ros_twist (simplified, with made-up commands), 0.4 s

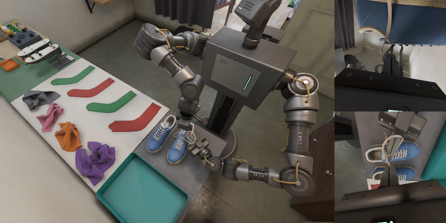R 433 -61 200, 1 -4 -100, 93 36 0, 1. L 428 -46 128, -21 -98 0, 98 -21 0, 2. Base. Camera 767 147 920, -41 -39 -83, -65 76 -4

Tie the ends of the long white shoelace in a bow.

right_twist: {linear: {x: 0.002, y: 0.003, z: 0.000}, angular: {x: 0.00, y: 0.00, z: 0.00}}
right_gripper: {position: 0.000}
left_twist: {linear: {x: 0.000, y: 0.008, z: 0.000}, angular: {x: 0.00, y: 0.00, z: 0.00}}
left_gripper: {position: 0.000}
cmd_vel: {linear: {x: 0.000, y: 0.000}, angular: {z: 0.000}}
